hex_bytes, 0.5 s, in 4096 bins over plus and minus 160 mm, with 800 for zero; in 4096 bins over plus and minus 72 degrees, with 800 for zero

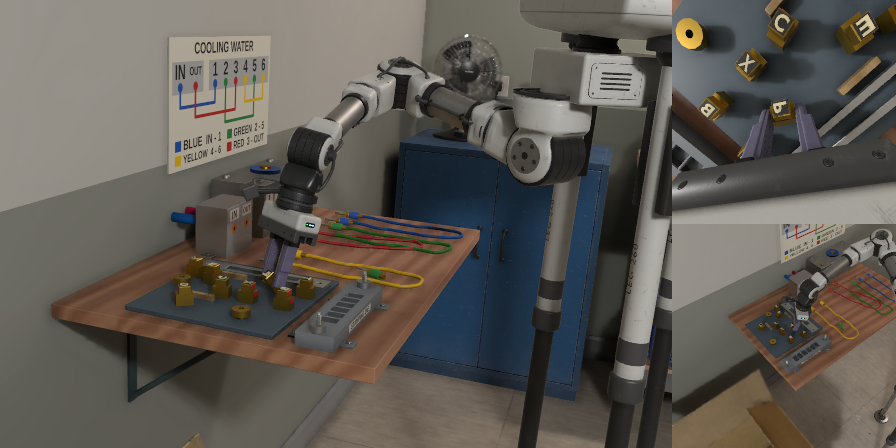R -81 436 1289, -22 96 -15, -60 -1 80, 27. Base. Camera 470, 1 25 97, 100 -6 0

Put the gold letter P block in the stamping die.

7CB7F68017F8B0F7F9CF3800800800
